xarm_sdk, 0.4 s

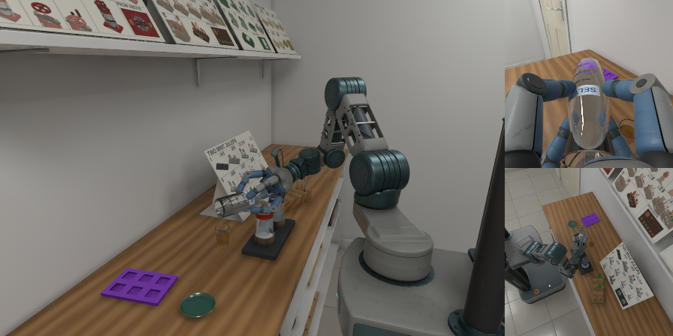R 460 -123 185, 56 78 -27, 46 -57 -68, 52, tips 0 -36 157, 36 0 157, 0 35 157, -34 0 157. Base. Camera 148 696 564, 32 -90 -31, -94 -33 -2
arm.set_servo_cartesian([460.3, -123.5, 184.8, -112.0, -42.8, -20.0])
arm.set_gripper_position(276)
arm.move_thumb(0.0, -36.4, 156.5)
arm.move_index(36.1, 0.0, 157.0)
arm.move_middle(0.0, 34.7, 156.8)
arm.move_ring(-33.9, 0.0, 156.8)
base.move(0.0, 0.0, 0.0)

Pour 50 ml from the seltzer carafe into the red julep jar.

arm.set_servo_cartesian([459.9, -124.9, 185.9, -110.9, -43.0, -20.7])
arm.set_gripper_position(196)
arm.move_thumb(0.0, -10.6, 145.2)
arm.move_index(-4.9, 3.0, 134.0)
arm.move_middle(3.0, -4.3, 134.9)
arm.move_ring(0.1, 4.0, 139.8)
